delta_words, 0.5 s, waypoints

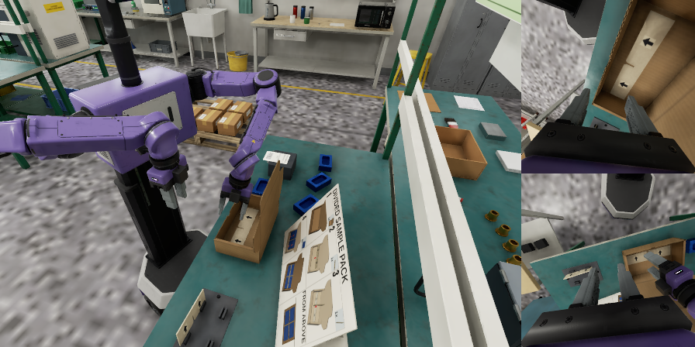R -233 524 534, 0 100 0, 39 0 92, 35. L -103 692 636, -24 96 -14, 97 23 -13, 64. Base. Camera 820, 0 63 77, 100 0 0

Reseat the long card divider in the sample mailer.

R right 0 L right 22 down 69 near 12 tipaway 7 cw 11 tipright 15 B500500500
